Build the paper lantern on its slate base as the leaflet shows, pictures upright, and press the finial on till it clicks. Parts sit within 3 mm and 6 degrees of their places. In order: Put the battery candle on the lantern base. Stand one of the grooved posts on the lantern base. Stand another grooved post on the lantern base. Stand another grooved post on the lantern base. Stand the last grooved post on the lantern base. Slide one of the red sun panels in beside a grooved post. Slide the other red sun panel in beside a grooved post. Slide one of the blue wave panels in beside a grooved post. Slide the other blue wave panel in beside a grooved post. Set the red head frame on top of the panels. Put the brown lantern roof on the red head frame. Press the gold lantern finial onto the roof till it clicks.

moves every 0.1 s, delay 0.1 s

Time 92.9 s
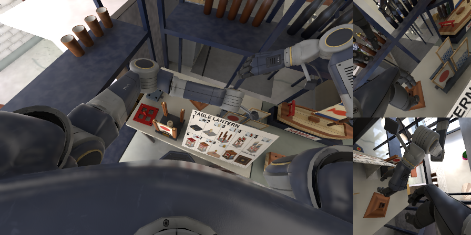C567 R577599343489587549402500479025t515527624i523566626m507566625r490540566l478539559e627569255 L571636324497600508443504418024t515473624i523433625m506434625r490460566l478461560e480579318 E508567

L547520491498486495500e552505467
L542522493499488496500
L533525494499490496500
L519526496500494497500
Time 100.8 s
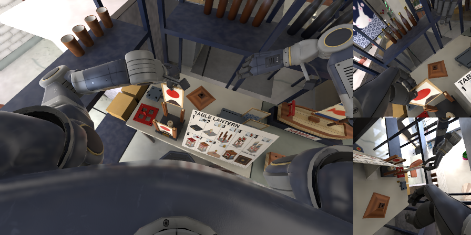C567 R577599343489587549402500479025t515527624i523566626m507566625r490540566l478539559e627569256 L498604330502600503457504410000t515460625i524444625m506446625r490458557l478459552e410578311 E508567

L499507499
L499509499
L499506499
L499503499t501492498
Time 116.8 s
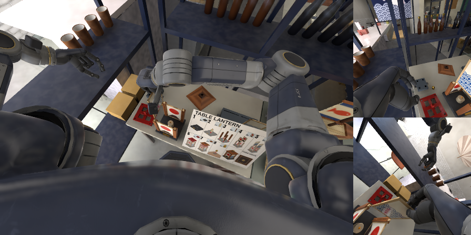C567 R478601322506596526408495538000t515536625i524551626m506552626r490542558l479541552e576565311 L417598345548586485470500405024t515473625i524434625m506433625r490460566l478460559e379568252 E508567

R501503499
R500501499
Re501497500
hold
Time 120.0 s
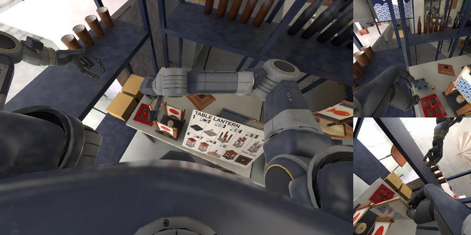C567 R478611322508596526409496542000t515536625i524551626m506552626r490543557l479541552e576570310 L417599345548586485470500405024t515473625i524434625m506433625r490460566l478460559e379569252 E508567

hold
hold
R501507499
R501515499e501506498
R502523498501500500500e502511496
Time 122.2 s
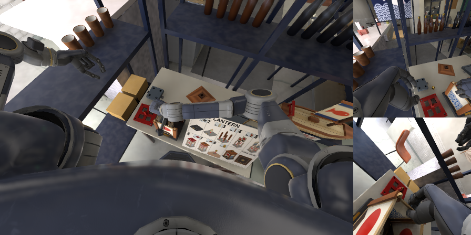C567 R478652322507596527409495542003t515535625i524553626m506553626r490543557l479541552e576591301 L417599345548586485470500405024t515473625i524434625m506433625r490460566l478460559e379569252 E508567

Rt500496500i500504500m500504499
R501497499t500493500i500510500m500509500r500500502l500499502
R501490498t500493500i500512500m500511500r500500503l500500503
R501482497t500496500r500500504l500498505
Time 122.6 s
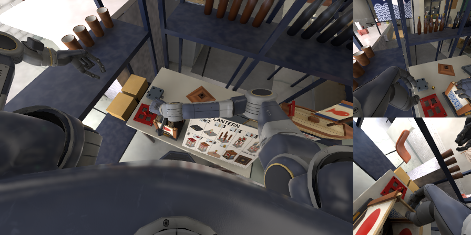C567 R478650322507596527409495542019t515528625i524562625m506562625r490542559l478541554e576590302 L417599345548586485470500405024t515473625i524434625m506433625r490460566l478460559e379569252 E508567

R500475496i500504500r500498506
R500470495r500498504l501499503e499486509
R500468496r500499503l500500502e498483510
R500468497e498484508
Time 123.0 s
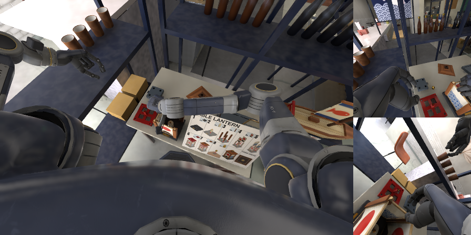C567 R478637320507596527409495542025t515527625i524566625m506566625r490540565l479539559e576584305 L417599345548586485470500405024t515473625i524434625m506433625r490460566l478460559e379569252 E508567

R500475498r500500501l500500501e499487506
R501484498e499491504
R501492498
R501497499
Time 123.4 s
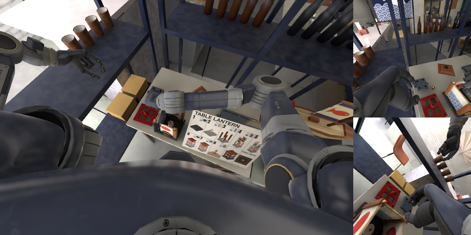C567 R478630320507596527409495542025t515527625i524566625m506566625r490540566l478539559e576581307 L417599345548586485470500405024t515473625i524434625m506433625r490460566l478460559e379569252 E508567

hold
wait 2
B500500501
B500500510
B500500527
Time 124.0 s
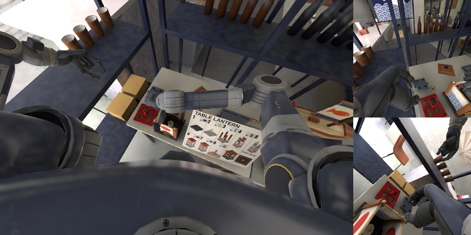C567 R478630320507596527409495542025t515527625i524566625m506566625r490540566l478539559e576580307 L417599345548586485470500405024t515473625i524434625m506433625r490460566l478460559e379569252 E508567

B500500544
B500500555
B500500560
B500500558
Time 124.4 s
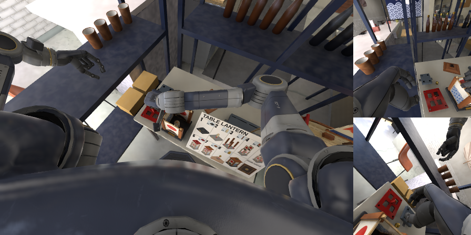C567 R478630320508596527409495542025t515527625i524566625m506566625r490540566l478539559e576581307 L416599345548586485470500405024t515473625i524434625m506433625r490460566l478460559e380569252 E508567

B500500549
B500500535
B500500517
hold
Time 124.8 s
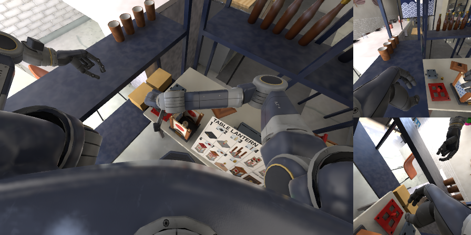C567 R478630320508596527409496542025t515527625i524566625m506566625r490540566l478539559e577580307 L417599345548586485470500405024t515473625i524434625m506433625r490460566l478460559e380569252 E508567

hold
hold
hold
hold
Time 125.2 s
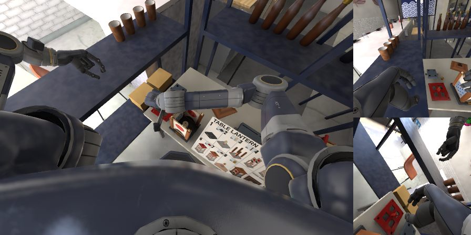C567 R478630320507596527409495542025t515527625i524566625m506566625r490541566l478539559e576580307 L417599345548586485470500405024t515473625i524434625m506433625r490460566l478460559e379569252 E508567

R511499495499498500500
R524498492498495501500
R537496489497492501500
R546496487497489501500e552483480
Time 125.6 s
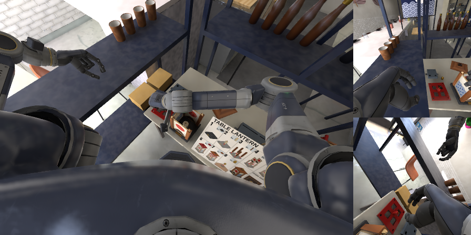C567 R487629317505597525406496535025t515527625i524566625m506566625r490541566l478539559e588579303 L417599345548586485470500405024t515473625i524434625m506433625r490460566l478460559e380569252 E508567

R550496485496488502500e556474474
R551496484495488501500e554467470
R551496483495488501500e549460466
R551496483495488501500e542452464
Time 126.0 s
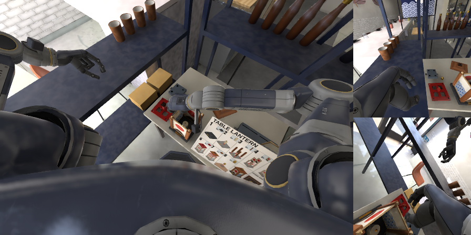C567 R508627311499598520402495518025t515527625i524566625m506566625r490541566l478539559e611566289 L416599345548586485470500405024t515473625i524434625m506433625r490460566l478460559e379569252 E508567

R552496484495489500500e536452461
R553496485496490499500e531470454
R552496485496490500500e528492446
R552496485495489500500e523505444
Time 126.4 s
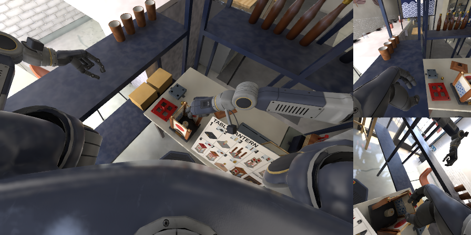C567 R531626304496599513400496502025t515527625i524566625m506566625r490541566l478539559e626553268 L416599345548586485470500405024t515473625i524434625m506433625r490460566l478460559e379569252 E508567

R552496485496489500500e516508446
R551496484496489500500e510506452 L501499499
R551497484495488499500e506502461
R551498485495488499500e503499469
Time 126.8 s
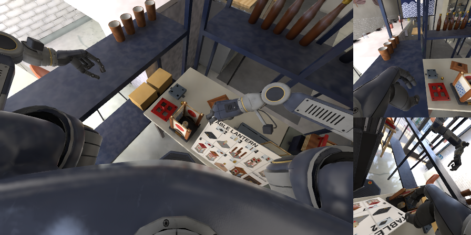C567 R553624298495600507401496486025t515527625i524566625m506566625r490541566l478539559e631555246 L416599345548586485470500405024t515473625i524434625m506433625r490460566l478460559e379569252 E508567

R551499485495489499500e501494476
R551500485495489499500e500494482
R552500485495488498500e500493487
R552501485496488498500e499493493
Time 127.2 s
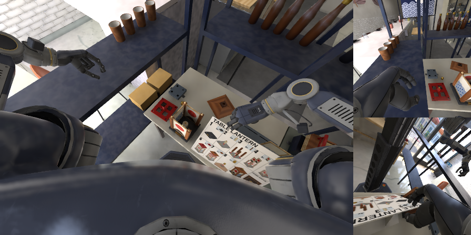C567 R575624291495600500405495470025t515527625i524566625m506566625r490541566l478539559e631553236 L416599345548586485470500405024t515473625i524434625m506433625r490460566l478460559e379569252 E508567

R552501486496488498500e500491494
R552502486495488497500e500493499
R552504485495488497500e500495503
R551506485495487497500e500495506
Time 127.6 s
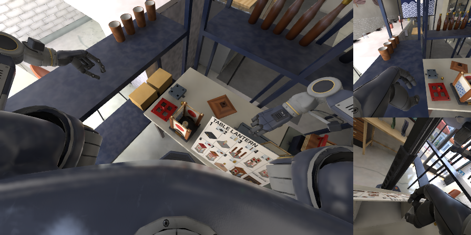C567 R598625285498600493411495454025t515527625i524566625m506566625r490541566l478539559e631551234 L416599345548586485470500405024t515473625i524434625m506433625r490460566l478460559e379569252 E508567

R550510486496487497500e501498508
R549514486496487497500e501503511
R548520485495487496500e501506513
R545525485495486496500e501509514
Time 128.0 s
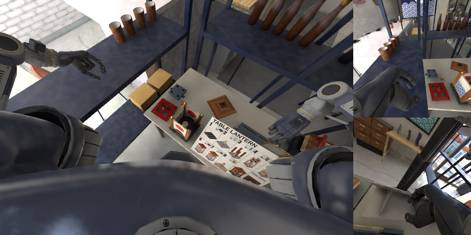C567 R619633279503599487421495438025t515527625i524566625m506566625r490540566l478539559e631552237 L416600345548586485470500405024t515473625i524434625m506433625r490460566l478460559e379570252 E508567

R543526487496486496500e500509515 Le500502501
R541527487497487496500e500510516
R534529489497489496500
R525529491498492497500
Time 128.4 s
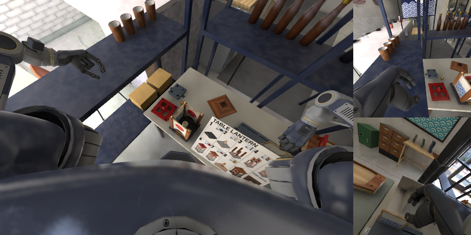C567 R637644273510598484434495425025t515527625i524566625m506566625r490540566l478539559e631556242 L416599345548586485470500405024t515473625i524434625m506433625r490460566l478460559e379570252 E508567

R514529494499495498500
R506527496
R502520497
R501513498
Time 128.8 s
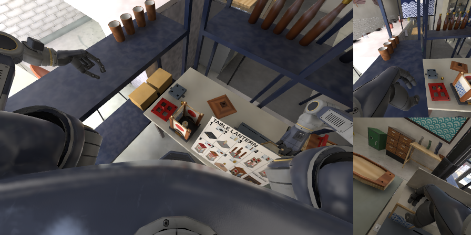C567 R641655271512598483437495423025t515527625i524566625m506566625r490540566l478539559e630564245 L416599345548587485470500405024t515473625i524434625m506433625r490460566l478460559e379570252 E508567

R500507499
R500503499
R500501499
hold
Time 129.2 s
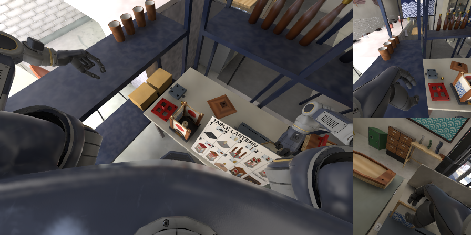C567 R641658271513598483437495423025t515527625i524566625m506566625r490540566l478539559e630565246 L416599345548587485470500405024t515473625i524434625m506433625r490460566l478460559e379570252 E508567

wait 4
R499499500
hold
hold
R499500499
hold
Re500497503
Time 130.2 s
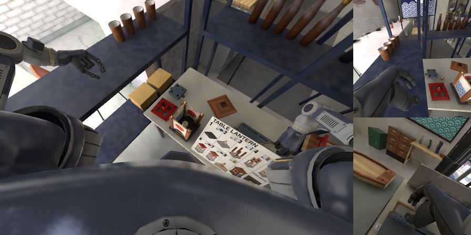C567 R641658271513598483437495423025t515527625i524566625m506566625r490540566l478539559e630565246 L416599345548587485470500405024t515473625i524434625m506433625r490460566l478460559e379570252 E508567

Re501489510
Re501482516
Re500481518
Re499483517
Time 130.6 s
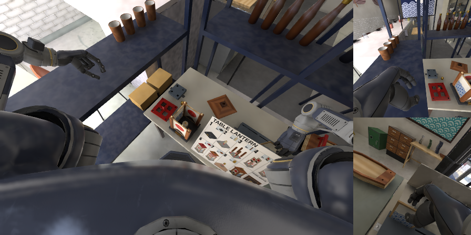C567 R641658271513598483437495423025t515527625i524566625m506566625r490540566l478539559e630559251 L416599345548587485470500405024t515473625i524434625m506433625r490460566l478460559e379570252 E508567

Re498485519
Rt500507500i500495500m501495500e498489516
hold
Rt500507500i500494500m500495500
